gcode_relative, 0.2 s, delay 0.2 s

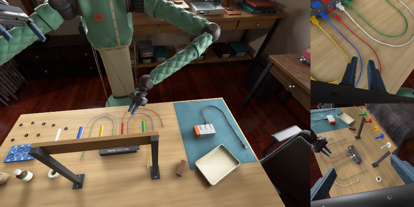R 632 -283 1298, 61 48 -63, 79 -46 41, 110. L 677 35 816, 31 -59 -75, -89 -45 -2, 21. Camera 1277 30 1533, -65 17 -74, 26 96 -1

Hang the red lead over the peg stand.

T1 G91 G1 X0.3 Y-0.1 Z-0.1
T2 G91 G1 X-18.4 Y12.1 Z1.0 A0.2 B0.1 C-7.3 S20.9
